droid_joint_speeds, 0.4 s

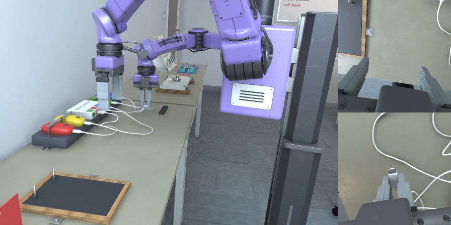R joints 91 34 83 107 -59 -100 -3, 451 -72 84, -1 1 -100, 96 29 -1, 15. L joints 169 31 8 123 -22 -65 54, 414 274 192, 0 0 -100, 15 -99 0, 92. Torso joints 665. Base. Camera 22 977 413, 29 -91 -30, -95 -31 4

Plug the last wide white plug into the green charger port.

[0.14, -0.51, -0.18, -0.71, 0.14, 0.18, 1.38, 1.00, 0.00, 0.00, 0.00, 0.00, -0.01, 0.01, 0.00, 0.02, 0.003, 0.000, 0.000, 0.000]
